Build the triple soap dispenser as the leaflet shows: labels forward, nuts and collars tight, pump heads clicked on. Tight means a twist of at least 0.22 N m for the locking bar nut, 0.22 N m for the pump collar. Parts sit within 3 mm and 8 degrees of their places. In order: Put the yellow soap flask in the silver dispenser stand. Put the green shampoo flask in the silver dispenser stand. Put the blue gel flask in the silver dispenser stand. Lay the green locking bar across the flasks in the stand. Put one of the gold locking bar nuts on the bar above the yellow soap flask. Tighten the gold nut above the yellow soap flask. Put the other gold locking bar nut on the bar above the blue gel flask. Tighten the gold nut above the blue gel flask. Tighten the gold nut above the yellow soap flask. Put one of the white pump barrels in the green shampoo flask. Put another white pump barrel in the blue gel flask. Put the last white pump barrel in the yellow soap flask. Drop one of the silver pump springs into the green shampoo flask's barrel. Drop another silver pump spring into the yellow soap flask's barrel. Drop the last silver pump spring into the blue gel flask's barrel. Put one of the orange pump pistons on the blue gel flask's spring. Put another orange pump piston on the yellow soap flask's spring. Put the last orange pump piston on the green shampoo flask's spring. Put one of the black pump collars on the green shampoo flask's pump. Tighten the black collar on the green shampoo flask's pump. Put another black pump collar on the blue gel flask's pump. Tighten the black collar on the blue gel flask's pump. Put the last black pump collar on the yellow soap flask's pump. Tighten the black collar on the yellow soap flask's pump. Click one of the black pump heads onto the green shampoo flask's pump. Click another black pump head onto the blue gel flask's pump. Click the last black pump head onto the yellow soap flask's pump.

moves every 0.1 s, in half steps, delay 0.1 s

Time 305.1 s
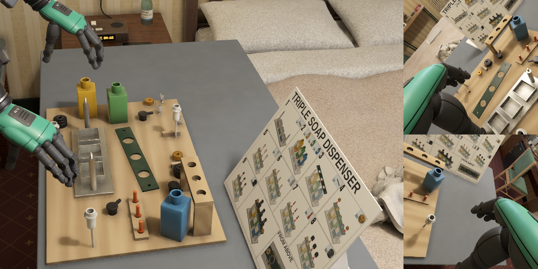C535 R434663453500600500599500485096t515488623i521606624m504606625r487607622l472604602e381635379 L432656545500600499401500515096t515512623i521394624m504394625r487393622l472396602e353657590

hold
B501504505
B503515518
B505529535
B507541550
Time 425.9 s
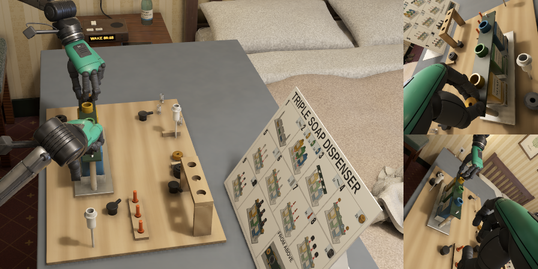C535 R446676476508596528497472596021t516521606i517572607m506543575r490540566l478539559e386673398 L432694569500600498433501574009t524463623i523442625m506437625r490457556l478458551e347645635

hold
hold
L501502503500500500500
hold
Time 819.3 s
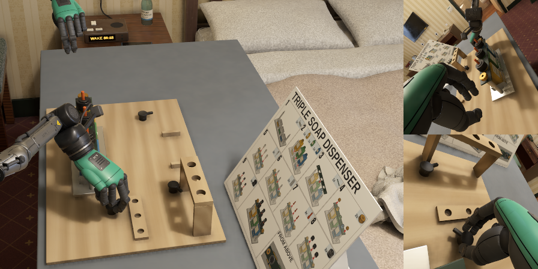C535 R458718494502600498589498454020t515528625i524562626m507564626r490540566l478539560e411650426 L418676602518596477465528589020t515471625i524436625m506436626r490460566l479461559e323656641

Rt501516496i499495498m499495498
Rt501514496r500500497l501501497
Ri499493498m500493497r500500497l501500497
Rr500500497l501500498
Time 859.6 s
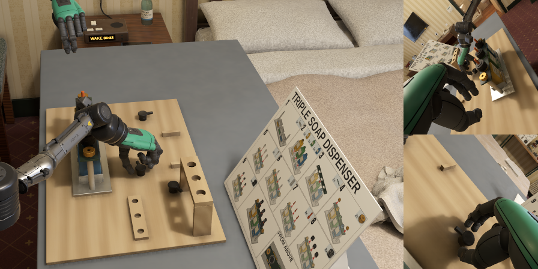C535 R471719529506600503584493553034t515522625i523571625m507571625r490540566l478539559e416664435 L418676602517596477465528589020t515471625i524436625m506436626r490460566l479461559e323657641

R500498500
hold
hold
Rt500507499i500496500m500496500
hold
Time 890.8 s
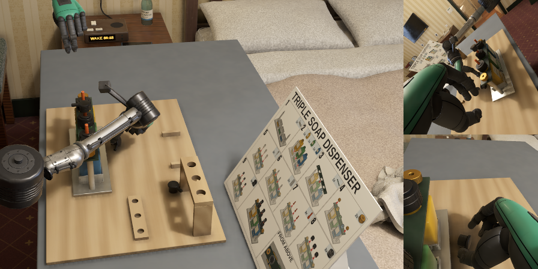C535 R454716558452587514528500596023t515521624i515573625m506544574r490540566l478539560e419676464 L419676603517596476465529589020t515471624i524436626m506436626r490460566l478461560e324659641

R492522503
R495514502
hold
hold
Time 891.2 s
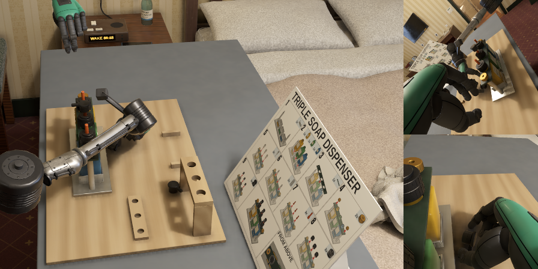C535 R452721558452587514528500596023t515521624i515573625m506544574r490540566l478539560e419678463 L419676603517596476465529589020t515471624i524436626m506436626r490460566l478461560e324659641

Ri500499500
Rt500504501i500495500
hold
Rt501504500i500495500
Rt500506500i500495500
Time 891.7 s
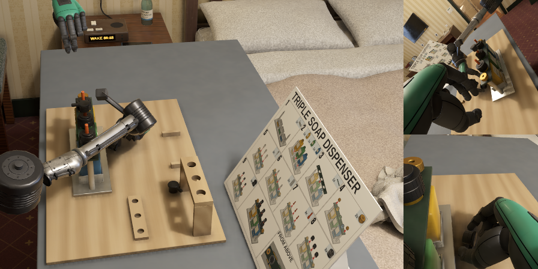C535 R452720558452587514528500596017t515524625i515569625m506544574r490540566l478539560e419679463 L419676603517596476465529589020t515471624i524436626m506436626r490460566l478461560e324659641

Ri500495500
Rt500505500i500495500
Rt500505500i500495500
Rt500505500i500494500
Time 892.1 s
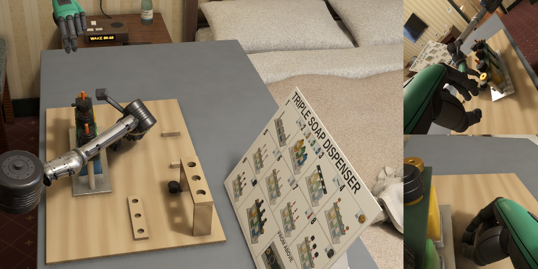C535 R453720558452587514528500596009t515529625i515563626m506544574r490540566l478539560e419678463 L419676603517596476465529589020t515471624i524436626m506436626r490460566l478461560e324659641

Rt500503499i500496499
Rt501505498i501494498m500500498r500500497l501500498
Rm500500497
Rt500509498i501492498m500500497r500500497l501500497
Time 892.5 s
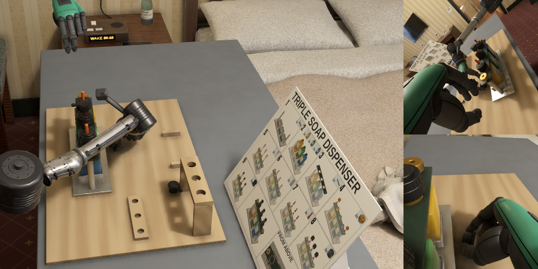C535 R453720558452587514528500596008t515530625i515561626m506544573r490540565l479539559e419678463 L419676603517596476465529589020t515471624i524436626m506436626r490460566l478461560e324659641

Rm500500497r500500497
Rm500500497r500500497l500500498
Rt501508498m500500497l500500498
Rm500500497r500501498l500501498
Rm500500497
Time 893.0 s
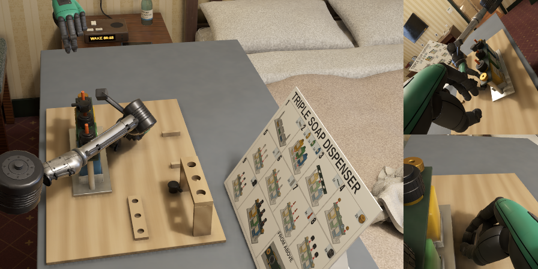C535 R452720558452587514528500596007t515530625i515561626m506544568r490540561l479540555e419678463 L418676603517596476465529589020t515471624i524436626m506436626r490460566l478461560e324659641

Rr500501498l500501499
Ri501492498r500501499
Rr500501499l500500499
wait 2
R500492500
R500482500
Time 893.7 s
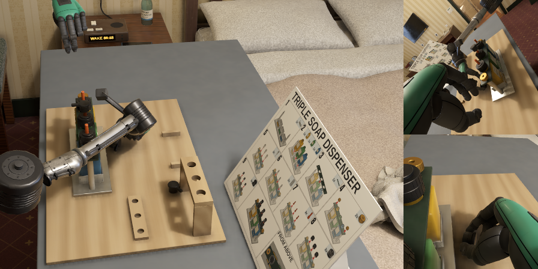C535 R453720558452587514528500596007t515530625i515561626m506544566r490542559l478541553e419678463 L419676603517596476465529589020t515471624i524436626m506436626r490460566l478461560e324659641

R499466493497502496500
R498454481496506491500
R500440466495510484500t501509498i502491497e505460442
R498430452494512477500m500500499r500501499e503450425
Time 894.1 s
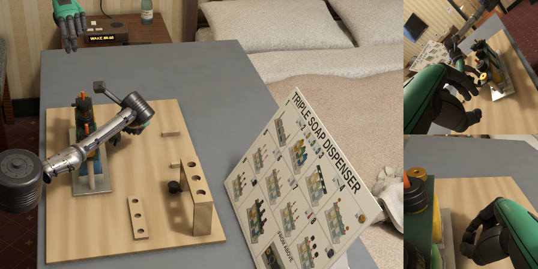C535 R453714556455588513529501596007t515530625i515561626m506544566r490542559l478541553e419675459 L419676603517596476465529589020t515471624i524436626m506436626r490460566l478461560e324659641

R496426437491516470500l501501499
R496432426486520466500
R496436419481522463500
R496444417479522462500
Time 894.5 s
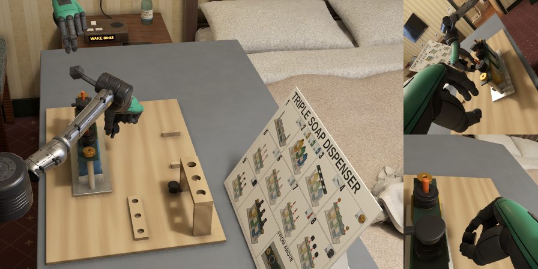C535 R453700544476597511541500591007t515530625i516561626m506544565r490543558l479541552e418664442 L419676603517596476465529589020t515471624i524436626m506436626r490460566l478461560e324659641

R497456413477522461500
R498472411475524460500e469458439
R499496410471526460500e469470446
R499516410467526463500e472482454
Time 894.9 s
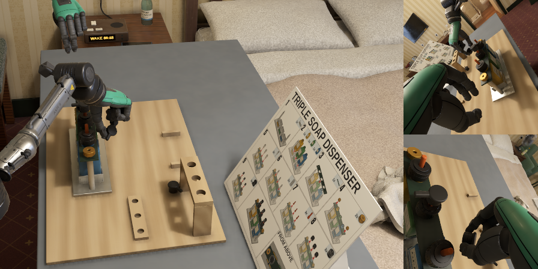C535 R454691525506600497556499583007t515530625i516561626m506544565r490543558l479541552e412654426 L418676603517596476465529589020t515471624i524436626m506436626r490460566l478461560e324659641

R501534411466524465500
R502548413467524467500
R501560415466524469500
R503564416464524470500
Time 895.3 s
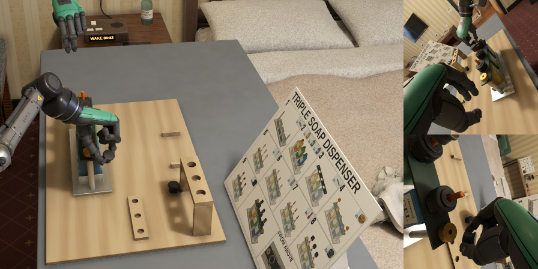C535 R454696505529592473570499572007t515530625i516561626m506544565r490543558l479542552e407653417 L418676603517596476465529589020t515471624i524436626m506436626r490460566l478461560e324659641

R505564421465524473500
R505566424465522475500e504518502
R504562435470518480500
R501554449474514484500
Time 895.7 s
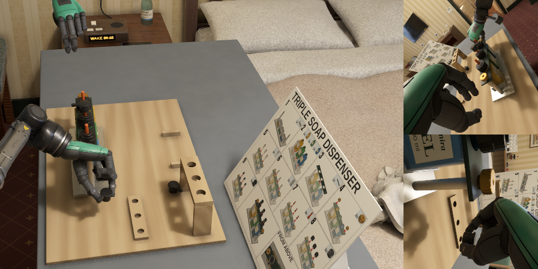C535 R456709487539575447581499559007t515530625i516561626m506544565r490543558l479542552e406657415 L418676603517596476465529589020t515471624i524436626m506436626r490460566l478461560e324659641

R501542467482510491500
R502530483489506495500
R501516494
hold
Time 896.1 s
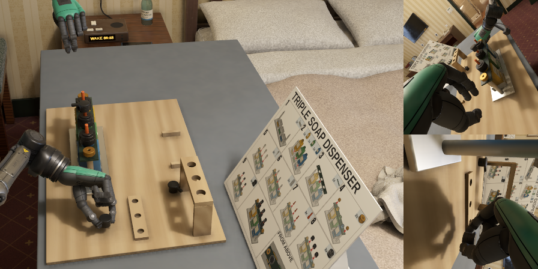C535 R456718479540565435585500553007t515530625i516561626m506544565r490543558l479541552e407661416 L418676602517596476465529589020t515471624i524436626m506436626r490460566l478461560e324659641

Rt502510498i500492498m500501499
hold
hold
R498504499501500498500
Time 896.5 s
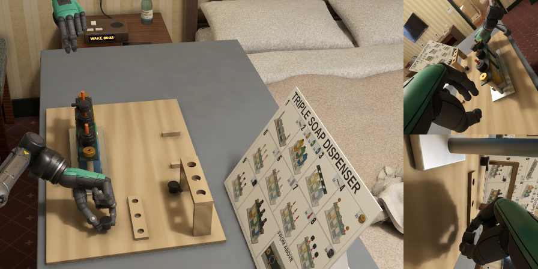C535 R456718479540564435585500553007t516531625i515562626m506545564r490543558l479542552e407661417 L418676603517596476465529589020t515471624i524436626m506436626r490460566l478461560e324659641

R498508499505500496500
R498510499507500495500
R498510499505500496500
R499510497504500497500
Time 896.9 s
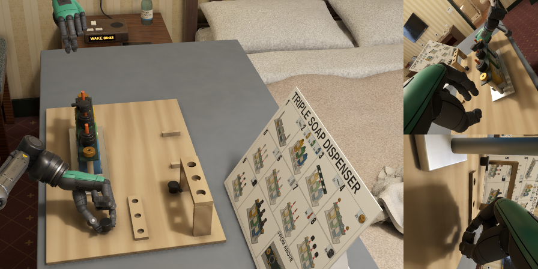C535 R456720479542565436585497552007t516531625i515562626m506545564r490543558l479541552e406662416 L419676603517596476465529589020t515471624i524436626m506436626r490460566l478461560e324659641

R500510500
R500508500501500498500
R501498498
hold
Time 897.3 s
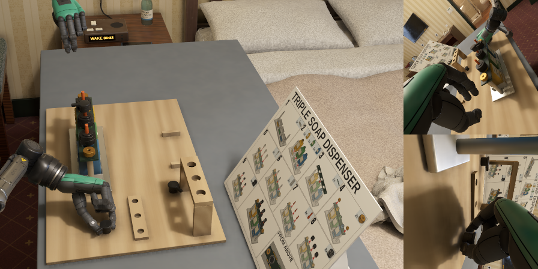C535 R456721479543565437585494552007t514531625i515562626m506545564r490543558l479542552e406663416 L418676603517596476465529589020t515471624i524436626m506436626r490460566l478461560e324659641

hold
hold
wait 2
Rt501505499i501495499
Rt500501500i500499500
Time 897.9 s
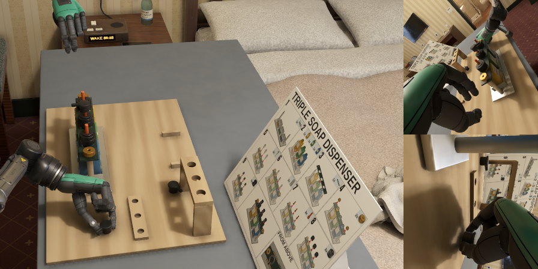C535 R456721479543565437585494552007t515531625i515562626m506545564r490543558l479541552e406663415 L418676603517596476465529589020t515471624i524436626m506436626r490460566l478461560e324659641

Rt500499500i500501500
Rt500498500i500501500
Rt500497500i499502500
Rt500497500i499503500
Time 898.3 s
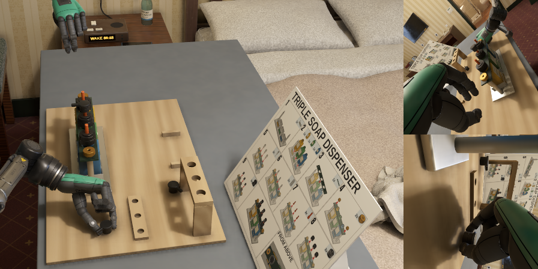C535 R456721479543565437585494552010t515530625i515564626m506545564r490543558l479542552e406663415 L419676603517596476465529589020t515471624i524436626m506436626r490460566l478461560e324659641

Rt501491499i500508499m500500502r500499503l500499502
Rt500488499i500509499m500497504r500498504l500498503
Rt500489499i500506499m500498505r500500504l500499502
Rt500493500m500500506r500501503l500500502
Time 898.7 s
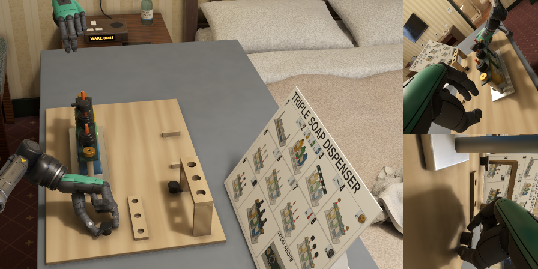C535 R456721479543565437585494552020t515522624i515571626m506544566r490541560l479540554e406663415 L418676603517596476465529589020t515471624i524436626m506436626r490460566l478461560e324659641

Rt501500500m500501506r500500502l500500502
Rt500503500r499500502
Rt500504500l500500502
Rt500504500r500500502
